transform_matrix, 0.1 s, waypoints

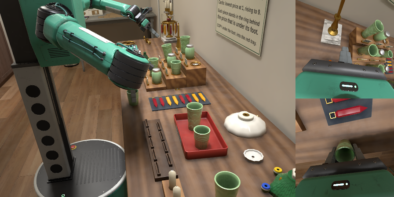R 344 -185 798, 0 0 -100, -2 -100 0, 54. L 560 357 944, 66 -26 -70, -9 -96 27, 0. Base. Camera 295 -1222 1313, 10 89 -46, 99 -14 -6
right matrix: 1.000 -0.016 0.000 0.344 -0.016 -1.000 -0.002 -0.185 0.000 0.002 -1.000 0.798; gripper: 0.054
left matrix: 0.743 -0.087 0.663 0.560 0.116 -0.960 -0.255 0.357 0.659 0.267 -0.704 0.944; gripper: 0.000
base: 0.000 0.000 0.000

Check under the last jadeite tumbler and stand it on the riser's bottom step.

right matrix: 1.000 -0.016 0.003 0.347 -0.016 -1.000 0.000 -0.177 0.003 0.000 -1.000 0.871; gripper: 0.041
left matrix: 0.748 -0.079 0.659 0.560 0.114 -0.963 -0.245 0.357 0.653 0.259 -0.711 0.944; gripper: 0.001
base: 0.000 0.001 0.001
